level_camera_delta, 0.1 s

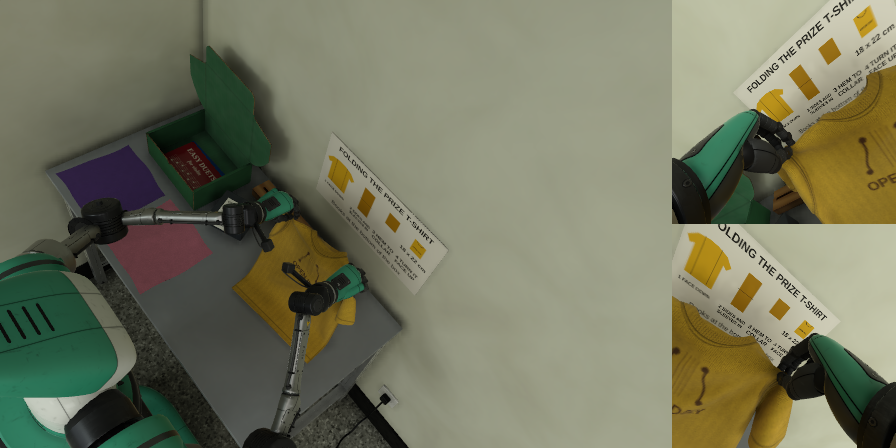R 280 1234 640, 35 89 30, 67 -46 58, 0, tips 15 46 121, 19 59 125, 5 57 125, -12 54 122, -27 55 109. L 115 1233 825, 34 89 31, -67 46 -58, 0, tips 18 -47 122, 27 -56 125, 4 -54 125, -12 -50 122, -27 -52 109. Base. Camera 1534, 16 82 54, 98 -19 0

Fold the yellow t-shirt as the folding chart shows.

R506472505505500495501t504524487i500483493m500492496r500499500 L505473504505500495501t502476486i493517492m500508497r500500500l500499500 B500500500
